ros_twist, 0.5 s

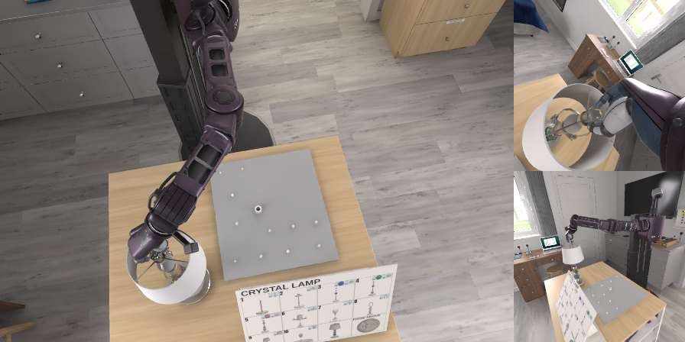R 51 -771 415, 0 1 -100, -83 -55 0, 16, tips 11 19 104, 13 59 105, 6 36 56, -8 33 51, -18 33 46. Base. Camera 324 -924 1248, -8 42 -91, 99 12 -3

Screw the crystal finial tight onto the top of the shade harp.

twist: {linear: {x: 0.002, y: 0.000, z: 0.000}, angular: {x: -0.01, y: -0.01, z: 1.69}}
gripper: {position: 0.017}
thumb: {thumb_x: 0.002, thumb_y: -0.001, thumb_z: 0.000}
index: {index_x: 0.000, index_y: 0.000, index_z: 0.000}
middle: {middle_x: 0.000, middle_y: 0.000, middle_z: 0.003}
ring: {ring_x: 0.000, ring_y: 0.000, ring_z: 0.002}
little: {little_x: 0.000, little_y: 0.000, little_z: 0.000}
cmd_vel: {linear: {x: 0.000, y: 0.000}, angular: {z: 0.000}}
